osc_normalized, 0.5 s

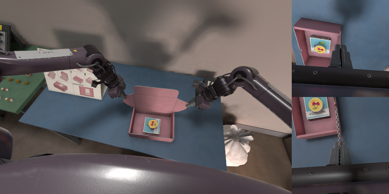R 489 -176 972, 4 43 -90, 100 -9 0, 2. L 491 173 983, 3 -28 -96, 100 8 1, 2. Base. Head 7 57. Camera 128 8 1577, 53 7 -84, 12 -99 0

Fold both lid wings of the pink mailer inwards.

[-0.150, 0.037, -0.008, 0.018, -0.051, -0.516, 0.99, -0.138, -0.027, -0.007, -0.010, -0.057, 0.512, 1.00, 0.000, 0.000, 0.000, 0.000, 0.000]
